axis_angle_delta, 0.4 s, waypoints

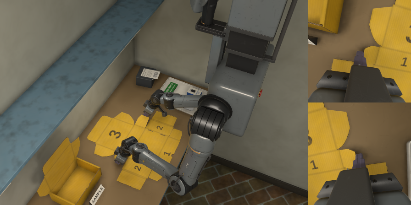R 488 -176 42, 38 -1 -93, -1 -100 1, 0. L 478 187 43, 37 3 -93, 6 -100 -1, 0. Base. Camera -88 1005 1603, 27 -61 -74, -91 -42 2

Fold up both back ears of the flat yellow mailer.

right position: -0.5 2.9 2.3; rotation: 0.50 0.04 0.87 0.6
left position: 0.1 -3.0 2.3; rotation: -0.40 -0.58 -0.71 0.9; gripper: 0.0
base: 0.0 0.0 0.0
